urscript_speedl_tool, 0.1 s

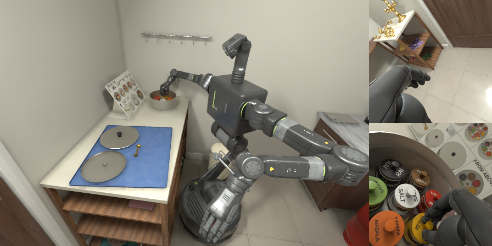R -152 686 1507, 0 100 0, -91 0 -41, 7, tips 13 35 125, 24 56 126, 5 58 125, -10 43 56, -22 42 51. L 127 579 309, 0 100 0, 72 0 70, 96, tips 15 12 123, 21 -106 124, 4 -106 125, -13 -107 122, -28 -104 102. Base. Camera 747, 3 55 84, 100 -5 0

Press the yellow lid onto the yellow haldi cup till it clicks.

speedl(in_tool([0.000, 0.000, 0.000, 0.00, 0.00, 0.00]), a=5) # right
rq_move(228) # right
set_thumb([0.000, 0.000, 0.000]) # right
set_index([0.000, 0.000, 0.000]) # right
set_middle([0.000, 0.013, 0.000]) # right
set_ring([0.000, 0.000, 0.000]) # right
set_little([0.000, 0.000, 0.000]) # right
speedl(in_tool([0.000, 0.000, 0.000, 0.00, 0.00, 0.00]), a=5) # left
rq_move(0) # left
set_thumb([0.000, 0.000, 0.000]) # left
set_index([0.000, 0.000, 0.000]) # left
set_middle([0.000, 0.000, 0.000]) # left
set_ring([0.000, 0.000, 0.000]) # left
set_little([0.000, 0.000, 0.000]) # left
set_base([0.000, 0.000, 0.00])
